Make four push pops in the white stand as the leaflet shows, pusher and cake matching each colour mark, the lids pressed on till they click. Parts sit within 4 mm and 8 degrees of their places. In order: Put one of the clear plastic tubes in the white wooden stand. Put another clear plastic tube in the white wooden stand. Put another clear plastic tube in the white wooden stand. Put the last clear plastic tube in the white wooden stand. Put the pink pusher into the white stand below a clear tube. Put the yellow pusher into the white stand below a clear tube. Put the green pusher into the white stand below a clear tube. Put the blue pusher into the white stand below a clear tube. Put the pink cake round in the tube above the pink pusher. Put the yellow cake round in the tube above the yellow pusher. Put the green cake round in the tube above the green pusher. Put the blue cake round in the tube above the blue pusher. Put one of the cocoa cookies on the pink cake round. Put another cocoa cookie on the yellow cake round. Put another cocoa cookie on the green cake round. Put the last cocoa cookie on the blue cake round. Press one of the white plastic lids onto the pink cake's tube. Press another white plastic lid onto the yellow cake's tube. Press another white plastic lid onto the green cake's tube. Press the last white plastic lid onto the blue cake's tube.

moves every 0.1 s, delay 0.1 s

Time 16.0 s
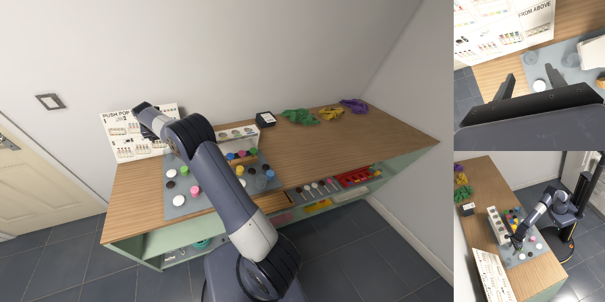C546 R415640406488591540596500529066e478564323 E483546

R493537522504499502500
R496534516503500501500
R498526508
R500518502501500501500
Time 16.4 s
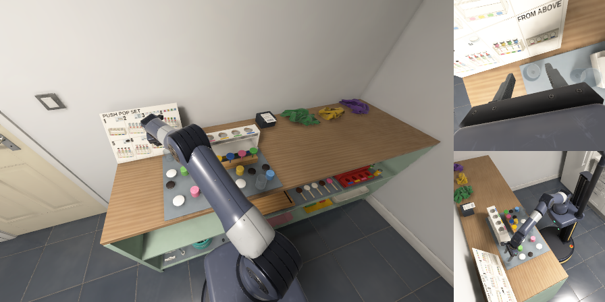C546 R413655413487589543596500529066e474575328 E483546

R501509500
hold
hold
hold
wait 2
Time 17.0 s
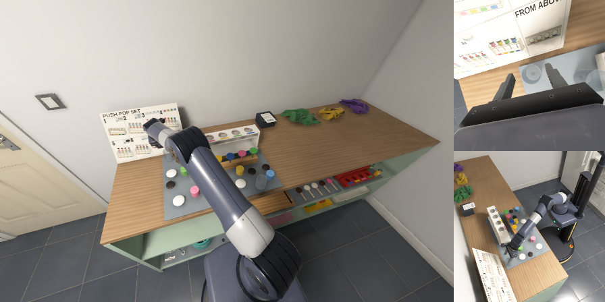C546 R413657414487589543596500529066e474576329 E483546

R502497498
hold
hold
hold
R500509500
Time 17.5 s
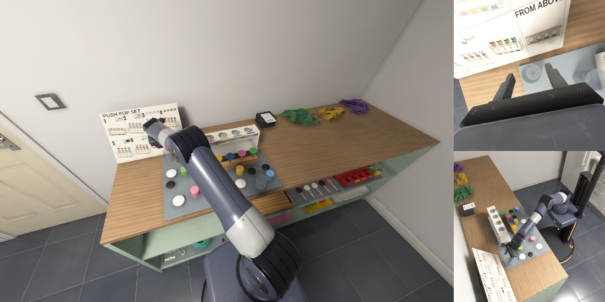C546 R413657413487589543596500529066e474575328 E483546

R500519500
R500524500
R501524499
R501522499
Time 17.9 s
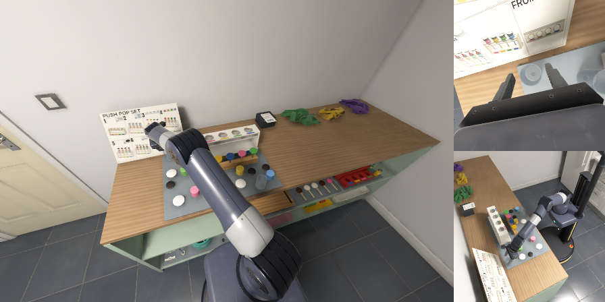C546 R413665413487589543596500529066e473580330 E483546

R501516499
R501508500
hold
hold
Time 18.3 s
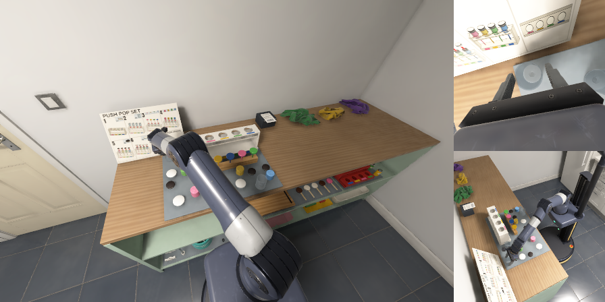C546 R412672413487589543596500529066e472583331 E483546

R501499499500500500481
hold
hold
hold
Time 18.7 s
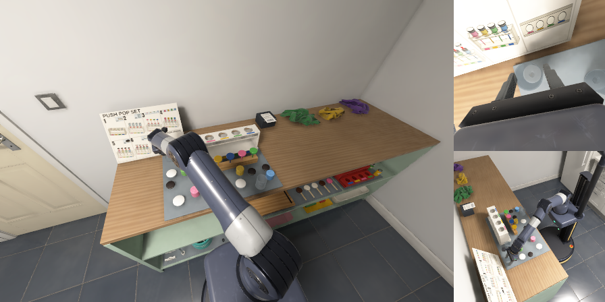C546 R412672413487589543596500529051e472583331 E483546

hold
hold
R502488499
R504476499
R511464500
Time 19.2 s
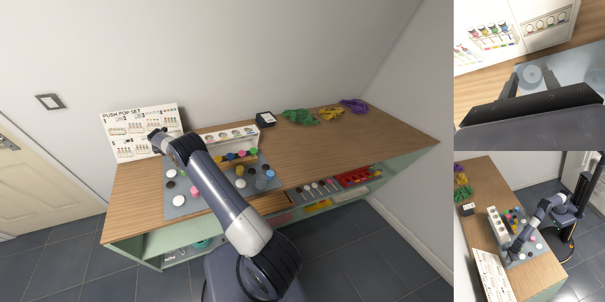C546 R413669413487589543596500529050e473580330 E483546

R519459502
R526458502
R531461502
R535463503
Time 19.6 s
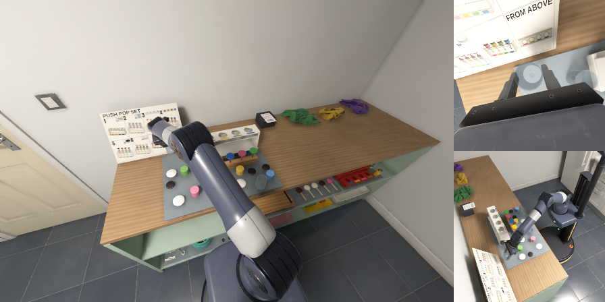C546 R421652414486589543596500529050e481566327 E483546

R537466503
R540468504
R542470504
R543472504
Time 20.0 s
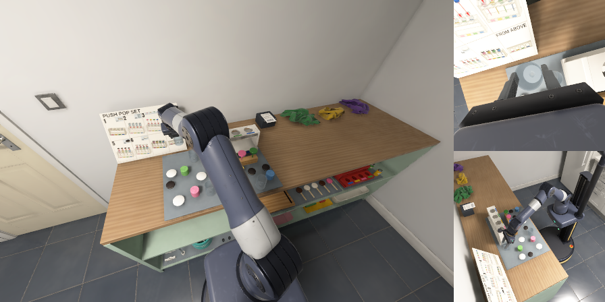C546 R437637416486589543596500529050e492554324 E483546

R544474504
R545477504
R546480504
R547485504
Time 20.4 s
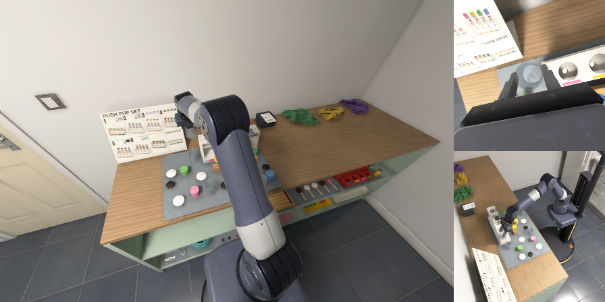C546 R456627418486589543596500529050e503546321 E483546

R547490504
R539502504
R528513503
R515517501
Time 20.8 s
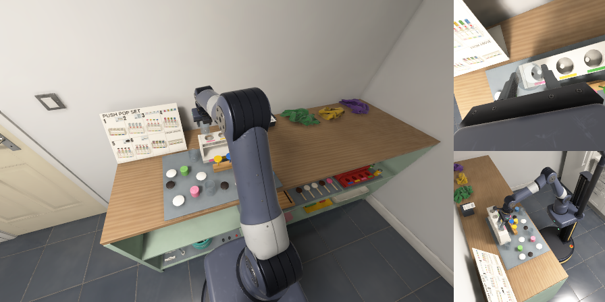C546 R474626420486589543596501529050e510544320 E483546

R505515500
R501508499
hold
hold
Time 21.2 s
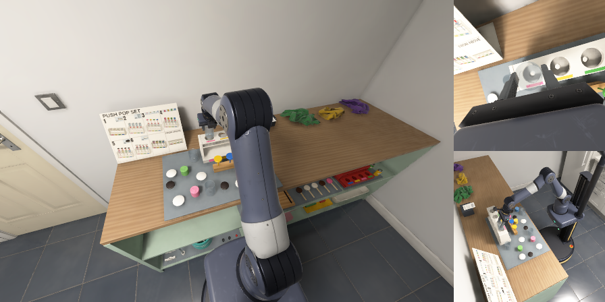C546 R477631420486589543596500529050e510545321 E483546

hold
R500500499
R499501499
R499503498
R500504498
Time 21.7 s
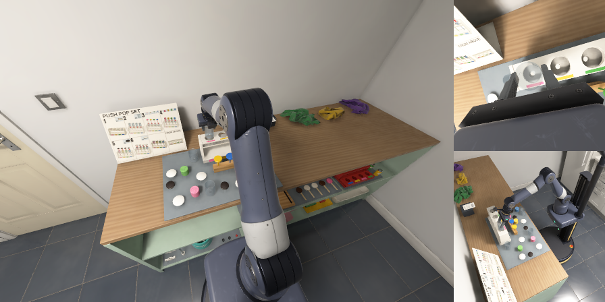C546 R476631420487589543596500529050e510545321 E483546

R500504499
R500504500
R501504499
R501504499
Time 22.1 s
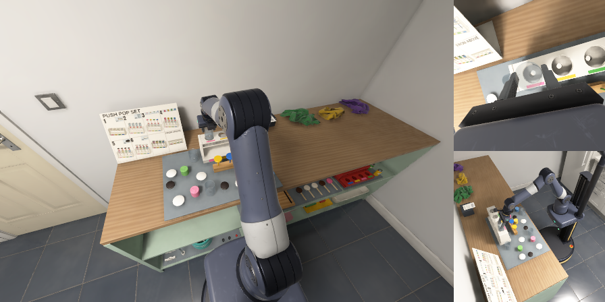C546 R476634420487589543596500529050e510545322 E483546

R501504499
R501504499
R501504499
R501505499
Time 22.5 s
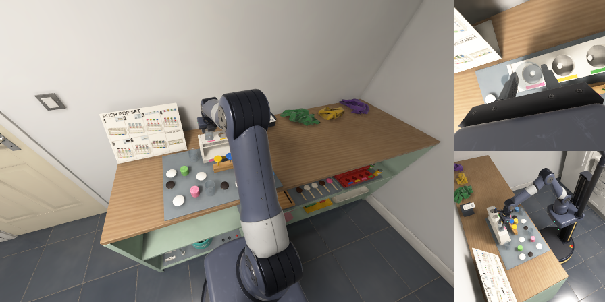C546 R476636420486589543596500529050e509546323 E483546

R501505499
R501504499
R501504499
R500504499
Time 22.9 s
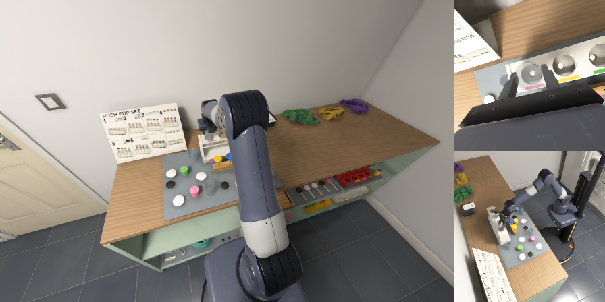C546 R476638420486589543596500529050e509547324 E483546

R500504499
R501504499
R501504499501500500514
hold
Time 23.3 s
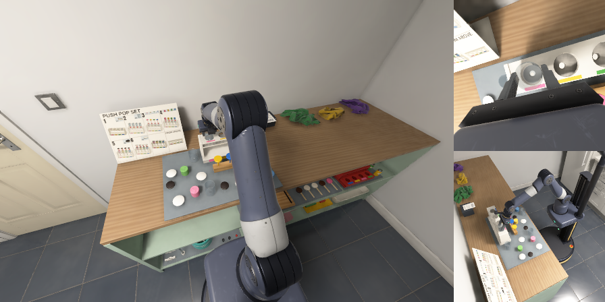C546 R476641420487589543596500529050e509547324 E483546

R501500499500500500500
hold
hold
hold
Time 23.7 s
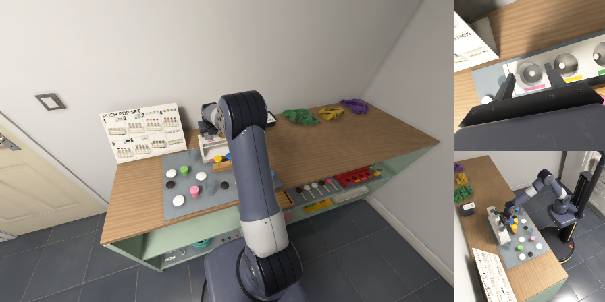C546 R476641420487589543596500529064e509547324 E483546

R500488499
R500475499500501500500
R499463498499505500500
R497456497498509501503
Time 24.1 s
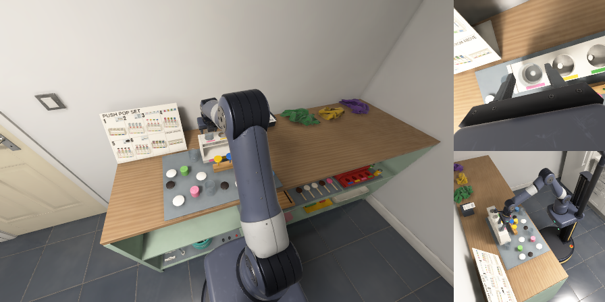C546 R476632420488589543597500526064e509545321 E483546

R493452496498513501500
R490454495497515501500
R485460493497516501500
R480467492497517501500
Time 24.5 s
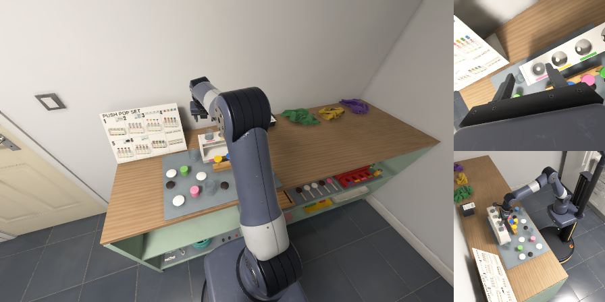C546 R471612418496591542600502505067e507543317 E483546

R474480490497517501500
R472496489497517501500
R475512490497517501500
R480523492497517501500
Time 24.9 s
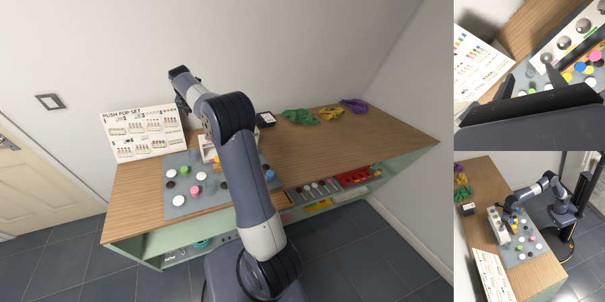C546 R459609414505593537598503478067e499547319 E483546

R485531493496517501500
R489533495496516501500
R492535496497516501500
R494537496497517501500
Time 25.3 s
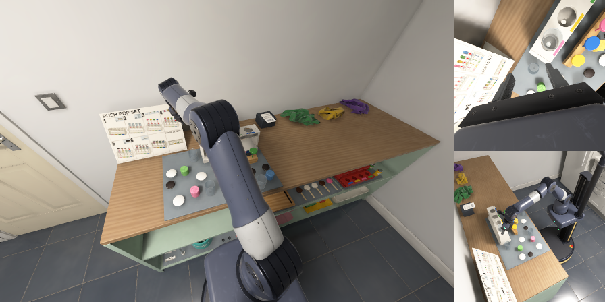C546 R453624412513595530589502454067e492555324 E483546

R496539497497517501500
R497541498497517502500
R497543498498516502500
R498546497498515501500
